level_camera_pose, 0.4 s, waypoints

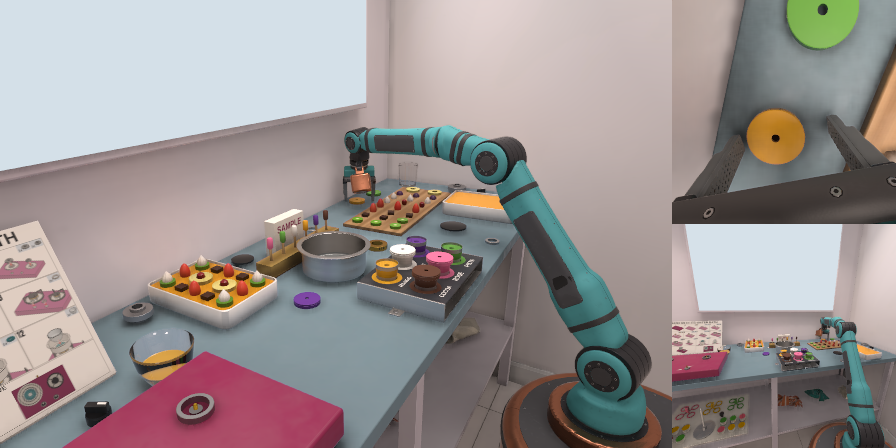R 78 505 1720, 1 99 14, 100 0 -4, 90. Base. Camera 524, -1 33 94, 100 2 0
R519626680501599514600500496090 B500500500

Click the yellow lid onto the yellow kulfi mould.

R520627680500599514600500496050
